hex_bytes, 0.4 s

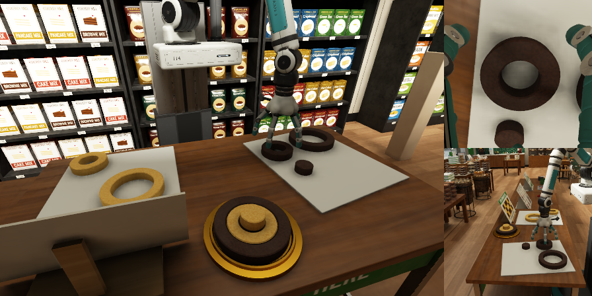R 201 344 712, -1 100 0, 96 0 -29, 156, tips 0 -86 146, 81 -26 147, 51 70 147, -51 69 147, -82 -26 147. Base. Camera 431, -1 48 87, 100 1 0

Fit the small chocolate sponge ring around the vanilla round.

82F80C83A800800800034800800800800800800800800800800800800800800800800800800
